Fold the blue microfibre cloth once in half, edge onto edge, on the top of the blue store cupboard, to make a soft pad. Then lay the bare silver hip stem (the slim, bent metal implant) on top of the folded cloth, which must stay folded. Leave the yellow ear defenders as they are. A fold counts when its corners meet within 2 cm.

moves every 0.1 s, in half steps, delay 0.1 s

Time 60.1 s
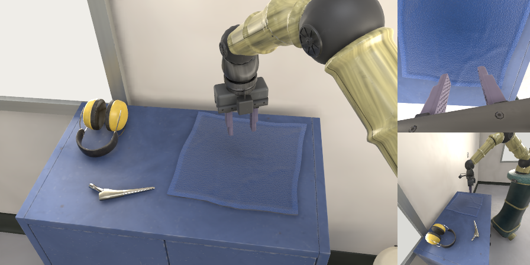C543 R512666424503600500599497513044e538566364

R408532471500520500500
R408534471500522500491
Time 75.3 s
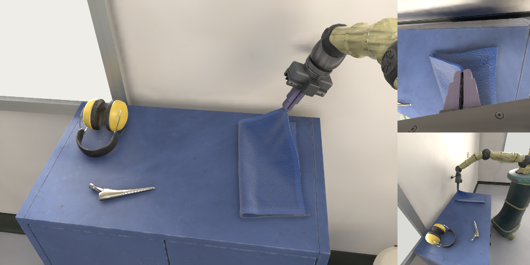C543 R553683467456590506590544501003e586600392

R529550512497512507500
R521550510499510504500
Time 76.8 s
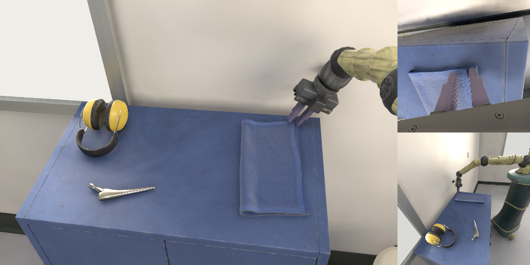C543 R558698469454589508588546495019e589614393

R511462494498502500500
R500450490494514499500
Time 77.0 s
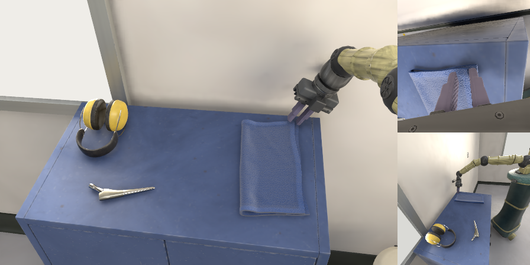C543 R559695469454589507588546494019e590610393

R481452486487528499500
R466454483485534497500
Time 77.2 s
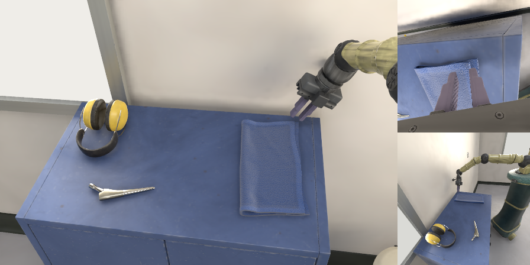C543 R558690468455589508588546487019e589602392

R459458480485534495500
R452464477487530497500
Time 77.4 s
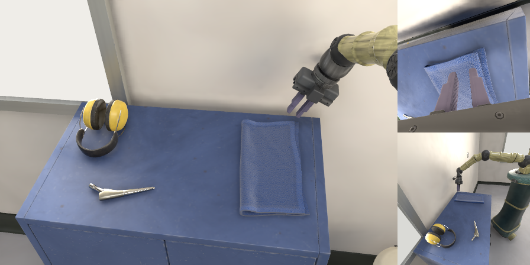C543 R554685466457590508586544473019e585595391

R439474472489526496504
R423486463489522498500
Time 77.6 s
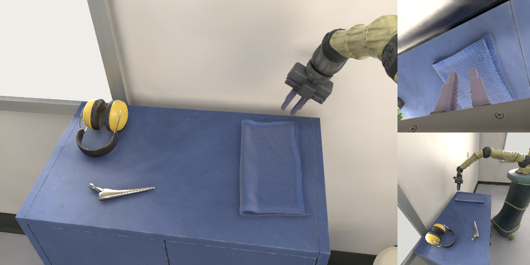C543 R549682463459591509583541462021e580590389

R407494456489522498503
R402500453491520498500
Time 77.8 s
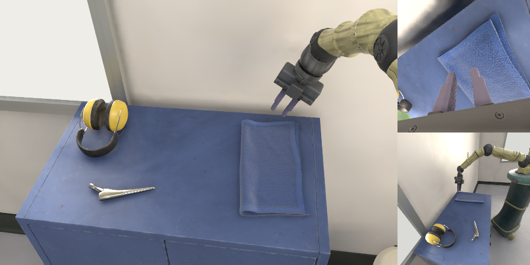C543 R540681459460591509579539453026e573585387

R402502451491520498503
R402500453491520498500
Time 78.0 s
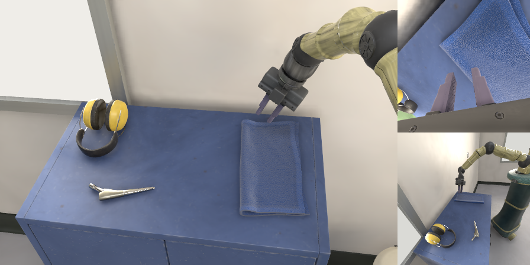C543 R529681454462592509576537446029e566582385

R402500453491520498503
R402500453491520498500
